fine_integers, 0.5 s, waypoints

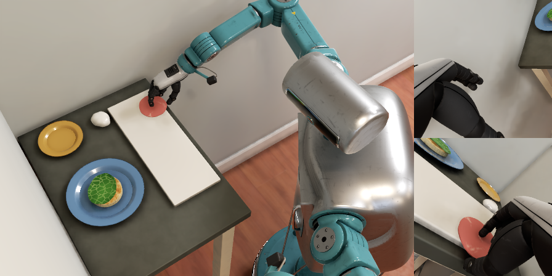R 582 -262 21, 24 13 -96, 86 44 28, 25, tips 15 19 124, 15 75 126, 6 44 74. L 377 442 267, 0 0 -100, -100 0 0, 96, tips 15 12 123, 21 -106 124, 4 -106 125. Base. Camera 359 676 1156, 5 -58 -81, -100 -9 0
58197,-26247,2119,15540,25392,3582,2516,1500,1895,12436,1532,7470,12569,648,4352,7416,37713,44183,26730,22227,-22197,11,9600,1509,1194,12311,2122,-10562,12426,411,-10615,12531,0,0,0

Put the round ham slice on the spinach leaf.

58321,-26193,2188,15543,25383,3585,1636,1500,2495,12436,1532,6870,12569,646,4354,7429,37680,44181,26766,22230,-22200,17,9600,1509,1194,12311,2122,-10562,12426,411,-10615,12531,-13,16,-1
